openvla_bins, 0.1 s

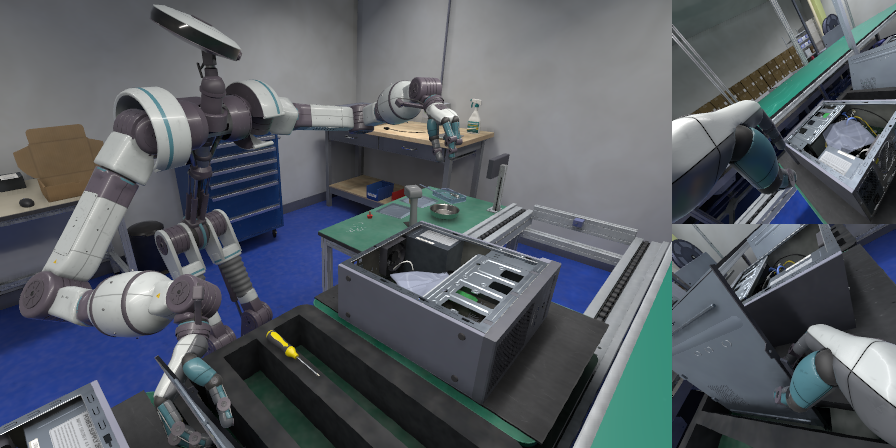R -208 347 638, 72 64 -27, -68 56 -48, 20, tips 22 38 153, 30 78 154, 6 78 154. L 328 -208 1123, 10 99 9, -30 -5 95, 24, tips 21 -27 153, 22 -89 155, 9 -54 93. Base. Camera 1496, -1 -91 -41

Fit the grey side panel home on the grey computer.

128 128 128 128 128 128 27 128 129 128 128 127 128 128 127 128 128 128 128 128 128 128 51 128 128 128 128 128 128 128 128 128 128 128 128
